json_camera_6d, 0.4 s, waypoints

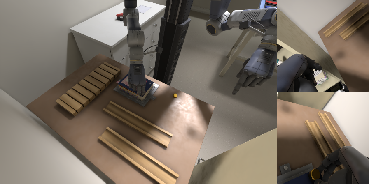R 9 -6 640, -2 64 77, 8 77 -64, 5, tips 17 36 123, 22 63 126, 6 49 119, -10 43 56, -22 42 51. L 388 -34 513, -1 61 79, 55 -66 51, 63, tips 15 7 124, 15 -99 126, 6 -44 74, -10 -40 66, -21 -39 59. Base. Camera 571, 1 -61 -79
{"right": {"position": [0.009, -0.006, 0.640], "rotation": [0.997, -0.049, 0.065, 0.079, 0.765, -0.639], "gripper": 0.005, "thumb": [0.017, 0.036, 0.123], "index": [0.022, 0.063, 0.126], "middle": [0.006, 0.049, 0.119], "ring": [-0.010, 0.043, 0.056], "little": [-0.022, 0.042, 0.051]}, "left": {"position": [0.388, -0.034, 0.513], "rotation": [-0.835, -0.444, 0.325, 0.550, -0.659, 0.514], "gripper": 0.063, "thumb": [0.015, 0.007, 0.124], "index": [0.015, -0.099, 0.126], "middle": [0.006, -0.044, 0.074], "ring": [-0.010, -0.040, 0.066], "little": [-0.021, -0.039, 0.059]}, "base": [0.000, 0.000, 0.000]}

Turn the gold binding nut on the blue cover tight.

{"right": {"position": [0.011, -0.006, 0.640], "rotation": [0.997, -0.051, 0.066, 0.081, 0.766, -0.638], "gripper": 0.010, "thumb": [0.017, 0.033, 0.123], "index": [0.022, 0.066, 0.126], "middle": [0.006, 0.051, 0.120], "ring": [-0.010, 0.042, 0.056], "little": [-0.021, 0.041, 0.051]}, "left": {"position": [0.389, -0.034, 0.513], "rotation": [-0.835, -0.444, 0.324, 0.550, -0.658, 0.514], "gripper": 0.063, "thumb": [0.015, 0.006, 0.124], "index": [0.015, -0.100, 0.126], "middle": [0.006, -0.044, 0.074], "ring": [-0.010, -0.040, 0.065], "little": [-0.022, -0.039, 0.059]}, "base": [0.000, 0.000, 0.000]}
